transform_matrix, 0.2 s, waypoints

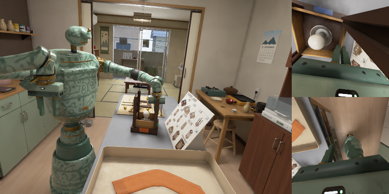R 419 -418 1120, 0 0 -100, -86 -51 0, 40. L 619 199 964, 8 2 -100, 92 38 8, 6. Base. Camera 1032 -777 1405, -44 85 -30, 87 48 7
right matrix: 0.513 -0.858 0.000 0.419 -0.858 -0.513 0.001 -0.418 -0.001 -0.001 -1.000 1.120; gripper: 0.040
left matrix: -0.376 0.923 0.079 0.619 0.927 0.375 0.018 0.199 -0.013 0.080 -0.997 0.964; gripper: 0.006
base: 0.000 0.000 0.000

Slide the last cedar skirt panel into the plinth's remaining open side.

right matrix: 0.513 -0.858 -0.001 0.419 -0.858 -0.513 -0.007 -0.418 0.005 0.005 -1.000 1.121
left matrix: -0.376 0.923 0.084 0.619 0.927 0.375 0.020 0.200 -0.013 0.086 -0.996 0.932
base: 0.000 0.000 -0.001
